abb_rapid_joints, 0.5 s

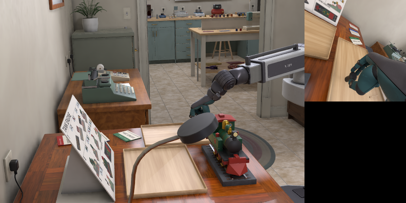R joints -17 84 49 -33 -65 63, 641 88 81, 0 0 -100, 80 -60 0, 19, tips 15 30 121, 24 64 122, 6 64 122, -8 29 70, -16 30 60. Torso joints 586. Base. Camera 1218 1713 659, -21 -94 -26, -97 23 -3
MoveAbsJ [-17.3,84.2,49.2,-33.0,-65.2,63.0], vmax, fine, tool0;
g_MoveTo 19.2;
Set_thumb [15.0,29.6,121.5];
Set_index [24.3,63.8,122.5];
Set_middle [5.7,63.9,122.2];
Set_ring [-7.9,29.0,69.8];
Set_little [-16.3,29.9,60.2];
Set_torso [586.3];
Set_base [0.0,0.0,0.0];

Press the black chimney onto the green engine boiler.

MoveAbsJ [-18.3,85.8,49.8,-32.6,-66.5,62.1], vmax, fine, tool0;
g_MoveTo 4.4;
Set_thumb [17.8,49.0,114.0];
Set_index [22.6,53.8,119.8];
Set_middle [5.5,54.3,118.3];
Set_ring [-7.7,28.0,63.5];
Set_little [-16.8,31.5,56.7];
Set_base [-0.2,-0.1,0.0];
